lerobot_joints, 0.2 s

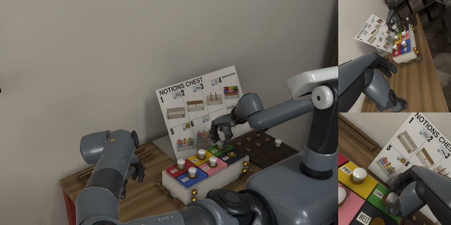R joints 90 83 -103 127 51 -48 76, 569 -186 119, 0 0 -100, 99 12 0, 28, tips 17 25 123, 26 69 125, 6 69 125, -13 40 65. L joints 90 116 -83 136 125 -51 -28, 438 260 209, 1 0 -100, -52 85 0, 66, tips 17 -6 124, 27 -88 125, 6 -88 125, -13 -40 67. Torso joints 590. Base. Camera -333 623 936, 73 -47 -50, -54 -84 0
{"right_j1.pos": 90.4, "right_j2.pos": 82.6, "right_j3.pos": -102.9, "right_j4.pos": 127.3, "right_j5.pos": 50.9, "right_j6.pos": -48.3, "right_j7.pos": 76.1, "right_grip.pos": 29, "right_thumb_x.pos": 17.3, "right_thumb_y.pos": 24.6, "right_thumb_z.pos": 123.5, "right_index_x.pos": 25.5, "right_index_y.pos": 69.0, "right_index_z.pos": 124.7, "right_middle_x.pos": 5.6, "right_middle_y.pos": 69.4, "right_middle_z.pos": 125.0, "right_ring_x.pos": -13.1, "right_ring_y.pos": 40.2, "right_ring_z.pos": 65.1, "left_j1.pos": 90.1, "left_j2.pos": 116.3, "left_j3.pos": -82.7, "left_j4.pos": 136.1, "left_j5.pos": 125.3, "left_j6.pos": -50.5, "left_j7.pos": -28.0, "left_grip.pos": 68, "left_thumb_x.pos": 16.6, "left_thumb_y.pos": -5.7, "left_thumb_z.pos": 123.8, "left_index_x.pos": 27.3, "left_index_y.pos": -87.8, "left_index_z.pos": 125.0, "left_middle_x.pos": 5.6, "left_middle_y.pos": -87.6, "left_middle_z.pos": 124.5, "left_ring_x.pos": -13.1, "left_ring_y.pos": -40.3, "left_ring_z.pos": 66.5, "t1.pos": 590.1, "forward.pos": 0.0, "left.pos": 0.0, "turn_left.pos": 0.0}

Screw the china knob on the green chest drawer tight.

{"right_j1.pos": 90.4, "right_j2.pos": 82.6, "right_j3.pos": -102.9, "right_j4.pos": 127.3, "right_j5.pos": 50.9, "right_j6.pos": -48.3, "right_j7.pos": 76.1, "right_grip.pos": 7, "right_thumb_x.pos": 16.8, "right_thumb_y.pos": 29.5, "right_thumb_z.pos": 123.5, "right_index_x.pos": 25.5, "right_index_y.pos": 63.8, "right_index_z.pos": 124.7, "right_middle_x.pos": 5.6, "right_middle_y.pos": 63.8, "right_middle_z.pos": 125.0, "right_ring_x.pos": -13.3, "right_ring_y.pos": 40.4, "right_ring_z.pos": 66.4, "left_j1.pos": 90.1, "left_j2.pos": 116.3, "left_j3.pos": -82.7, "left_j4.pos": 136.1, "left_j5.pos": 125.3, "left_j6.pos": -50.5, "left_j7.pos": -28.0, "left_grip.pos": 69, "left_thumb_x.pos": 16.8, "left_thumb_y.pos": -5.7, "left_thumb_z.pos": 123.8, "left_index_x.pos": 27.8, "left_index_y.pos": -88.4, "left_index_z.pos": 125.0, "left_middle_x.pos": 5.6, "left_middle_y.pos": -87.6, "left_middle_z.pos": 124.5, "left_ring_x.pos": -13.2, "left_ring_y.pos": -40.3, "left_ring_z.pos": 66.6, "t1.pos": 590.1, "forward.pos": 0.0, "left.pos": 0.0, "turn_left.pos": 0.0}
